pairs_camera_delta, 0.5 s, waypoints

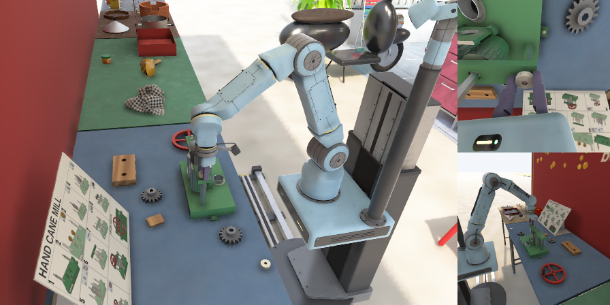R -73 71 1104, -6 82 56, 46 52 -72, 27. Base. Camera 1650, 5 -82 -57

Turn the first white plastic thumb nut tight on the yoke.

position x=-14 y=-1 z=+0 rotation rx=-3.8 ry=+52.7 rz=+36.6 grip=-11 | base forward=+0 left=+0 turn_left=+0.0
